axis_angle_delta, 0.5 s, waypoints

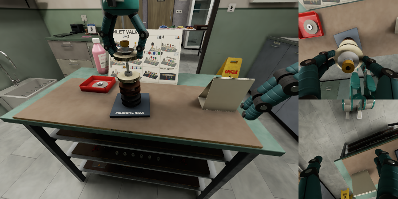R 370 -107 196, 0 0 -100, 0 100 0, 126, tips 0 -75 146, 12 74 147, -12 74 147. L 462 267 217, 0 1 -100, 15 -99 -1, 65, tips 0 43 146, 12 -38 146, -12 -39 147. Base. Camera 184 41 306, 70 38 -60, 47 -88 0

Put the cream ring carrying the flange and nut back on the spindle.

right position: 0.0 0.1 0.0
left position: 0.0 0.0 -1.3; rotation: 0.39 0.05 -0.92 0.8; gripper: 5.0; thumb: 0.0 -2.3 -0.4; index: 0.0 1.9 -0.3; middle: 0.0 1.9 -0.3
base: -0.1 -0.1 0.0
